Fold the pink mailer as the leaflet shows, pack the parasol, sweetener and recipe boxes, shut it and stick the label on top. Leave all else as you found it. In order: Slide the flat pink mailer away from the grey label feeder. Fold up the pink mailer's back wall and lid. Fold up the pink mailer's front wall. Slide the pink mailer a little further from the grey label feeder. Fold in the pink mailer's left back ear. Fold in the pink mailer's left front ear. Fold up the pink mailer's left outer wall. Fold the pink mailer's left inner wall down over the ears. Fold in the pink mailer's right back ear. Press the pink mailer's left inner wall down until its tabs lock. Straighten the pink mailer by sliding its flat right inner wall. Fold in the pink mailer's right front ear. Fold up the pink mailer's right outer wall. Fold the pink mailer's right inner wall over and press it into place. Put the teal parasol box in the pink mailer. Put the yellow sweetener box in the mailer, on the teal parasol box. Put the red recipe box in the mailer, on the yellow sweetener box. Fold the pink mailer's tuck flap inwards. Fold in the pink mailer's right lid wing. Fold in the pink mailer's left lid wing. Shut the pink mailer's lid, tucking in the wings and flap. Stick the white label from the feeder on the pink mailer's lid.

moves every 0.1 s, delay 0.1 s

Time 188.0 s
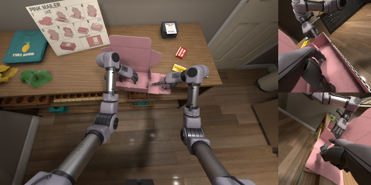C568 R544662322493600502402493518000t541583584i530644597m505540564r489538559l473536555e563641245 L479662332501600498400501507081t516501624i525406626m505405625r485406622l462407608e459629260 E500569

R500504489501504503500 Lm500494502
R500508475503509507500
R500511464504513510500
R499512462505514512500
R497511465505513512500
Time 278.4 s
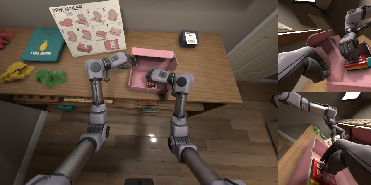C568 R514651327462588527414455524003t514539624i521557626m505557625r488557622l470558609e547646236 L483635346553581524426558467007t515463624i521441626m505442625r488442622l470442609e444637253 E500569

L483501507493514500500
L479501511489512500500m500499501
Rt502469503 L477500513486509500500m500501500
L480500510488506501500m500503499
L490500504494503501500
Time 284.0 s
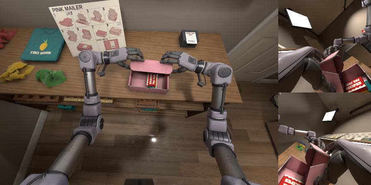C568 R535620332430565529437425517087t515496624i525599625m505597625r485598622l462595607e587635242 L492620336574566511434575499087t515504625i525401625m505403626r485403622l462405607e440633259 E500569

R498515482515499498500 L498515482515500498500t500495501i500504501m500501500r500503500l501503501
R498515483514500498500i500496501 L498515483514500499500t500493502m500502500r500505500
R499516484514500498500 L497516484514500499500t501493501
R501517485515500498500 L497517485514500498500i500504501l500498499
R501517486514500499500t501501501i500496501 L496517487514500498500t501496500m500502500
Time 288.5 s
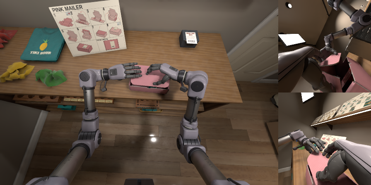C568 R515626319431572497447452570053t516513625i524580625m505582625r486580622l465580609e558646236 L490631326577554534437573527087t515504625i525403625m505402625r485403622l462404606e436644242 E500569

Rm500497500
Rt498501500 L498496501499500501500
R500501500 L492484506496500504500
L487476512493500507500
Rt498501499m500496499 L491481520490500511500
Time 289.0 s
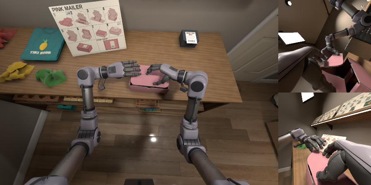C568 R514627319431572497447452570053t515513625i524580625m505581626r486580622l465580609e558646236 L488627327575558532435572524087t515504625i525403625m505402625r485403622l462404606e435643244 E500569

Ri500499500 L498492523487499513500
L503496524487499514500
L503497524487499514500
L502496526487499515500
Rt499501500 L503498525487499515500
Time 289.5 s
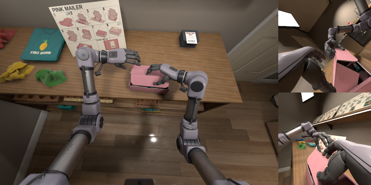C568 R514627319431572497447452570051t514513624i523580625m505580625r486580622l465580609e558646235 L486624339558579516419558509087t515504625i525403625m505402625r485403622l462404606e440632261 E500569

Rm500498500 L505499525487499515500
L508502525489499516500
Rt500501501 L516508523494500517500
L525515522497501518500
L532520521499502520500
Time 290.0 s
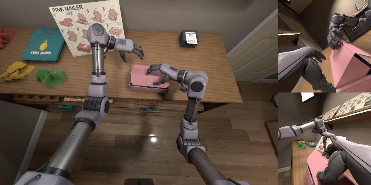C568 R514627319431572497447452570051t514513624i523580625m505579625r486580622l465580609e558646235 L491626351533594500406533499087t515504625i525403625m505402625r485403622l462404606e451613276 E500569

L532520519501502519500
R500500500499500500500m500499500 L529520516503501516500
L525520513504500514500
L521524510505499511500
L519535505506498506500
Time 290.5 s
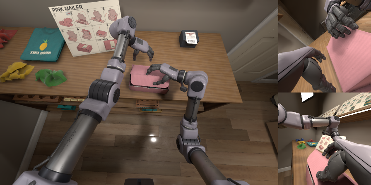C568 R514627319431572496447453570051t515514625i523580625m505579625r486580622l465580609e558646236 L504637359505600501400505501087t515504625i525403625m505402625r485403622l462404606e466591283 E500569

L515541499
Rt499500499 L509528493501500500500
Ri500500499 L502510492498502501500
hold
Rm500500499 L500500499
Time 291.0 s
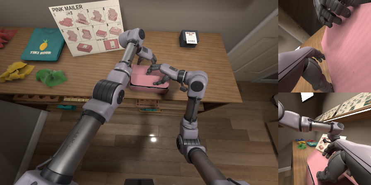C568 R514627319431572496447453570051t515514624i523580625m505580625r486580622l465580609e558646236 L509649357500600503400500502086t515504625i525403625m505402625r485403622l462404606e470590282 E500569

Ri500500501
hold
Rm500500501 Lt500499500
hold
R502503501504500499500 L502500499
R504506501508500499500 L504500498499500500500
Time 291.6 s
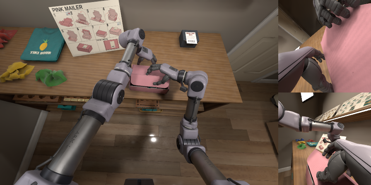C568 R515627319431573498446451569051t515514624i523580626m505580626r486580622l465580609e558646235 L509649357500600503400500502086t515504625i525403625m505402625r485403622l462404606e470590282 E500569

R504508500511500499500 L504501497
R503509500512500499500
R501510499512500498500 Li500499500
R500511498512500498500t498499501
R500512497511500499500 Lt501500500
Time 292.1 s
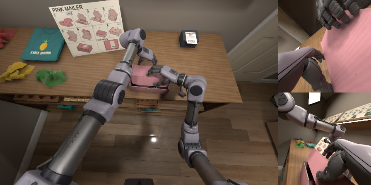C568 R516630319433573511445441559051t516514624i524581626m505580626r486580622l465580609e559648230 L510649357500600502400500502086t514504624i525404625m505402625r485403622l462404606e470590282 E500569

R500515495509500499500 Lt502500500i500499500
R500517494506500499500i500499499
R499517494504500499500t497499500
R500512496
R500506498501499500500i500499500 Li500499500
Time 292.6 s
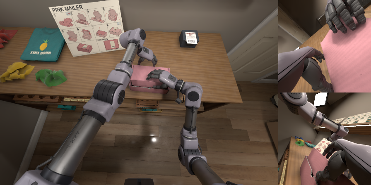C568 R516638317434572521445435552051t515514625i524580625m505580626r486580622l465580609e559650223 L510649357500600502400500502086t515504624i525403626m505402625r485403622l462404606e470590282 E500569

hold
hold
R503500495495500500500t498499499i500499501 Lt502499500i500499500
R505498490490500501500
R506497488487500501500
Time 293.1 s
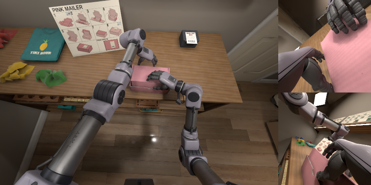C568 R517638315433573515445438556053t514513624i524581626m505581626r486580622l465580609e561650221 L510650356500600502400500502086t516503624i525402626m505402625r485403622l462404606e470590282 E500569

R505498489488500501500t501500500i500498500 L500500500t499501500
R503505491492500501500m500499499 Li500501500
R501513493
R500518494
R499519495
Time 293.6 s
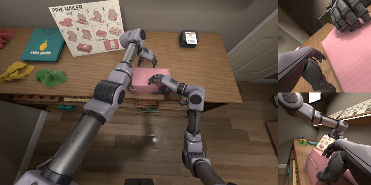C568 R518641311432573507446444563052t514513624i523579626m505581625r486582622l465580609e564650219 L510650356500600502400500502086t515504624i525403626m505402625r485403622l462404606e470590282 E500569

R499519496i500501500m500498500
R499517497m500499500
R499511498m500500501r500497500
Rm500501500
Rr500496499
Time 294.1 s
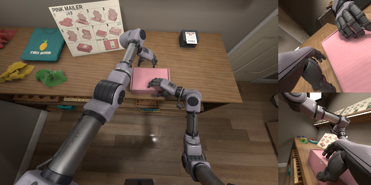C568 R518648309432573507446444562052t514513624i523580626m505580625r486583622l465580609e563651215 L510650357500600502400500502086t515504624i525403626m505402625r485403622l462404606e470590282 E500569

Rr500495499
R501498499t501502500i500498499m500498500r500499500l501497500 L500497500
R506482494t501505500i500495499m500495500l501495500 L497482503
R513464489i500495500r500501500 L494466506
R520455490t500501500i500500501m500501500r500499500 L489458506
R523457496t500507499i500497500m500499500 L485460503499500499500
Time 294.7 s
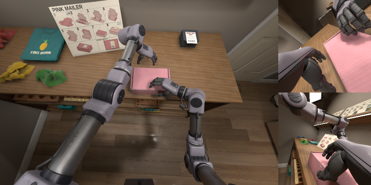C568 R520641307433574507446444563044t515517624i523576625m505576625r486581622l466576609e568650215 L508643358500600502400500502086t515504624i525403626m505402625r485403622l462404606e470589282 E500569

R523470513505502502500t499500500i500498500 L479475502497500494500
R522483531511504504500t500502500m500499500r500496500 L473489504494499490500
R522490541513506504500t500508499i500495499m500498500r501494500 L468495505493499487500
R524493541513508503500t500501500i500499500m500500501r500498500 L470493505494499486500
R528495540513509502500t500498500i500501500m500499500r500498500 L470490505495498485500
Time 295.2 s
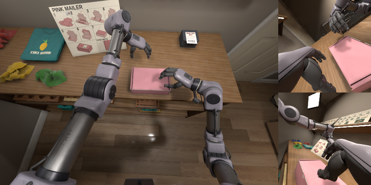C568 R532627316431570519450435558038t515522624i523573625m505575625r487577622l466575609e587643221 L498631360512599496401512501086t515504624i525403626m505402625r485403622l462404606e461588286 E500569

R530498537512510501500t500495501 L470488504495497485500
R533500536511511501500 L470485504496497485500
R533502534511512500500i500501500r500499500 L473485504497497486500
R536504533510513499500 L482490502498498491500
R536505531509513499500 L493496501499499496500
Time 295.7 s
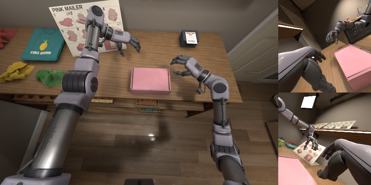C568 R548625337435562545462423551040t515519624i523574625m505574625r487575622l466575609e594638227 L483624362538592490407538495086t515504624i525403626m505402625r485403622l462404606e445583289 E500569

R538507529509513498500
R538508526508513498500
R539509525507514498500
R538508522506513497500
R525505513504509498500
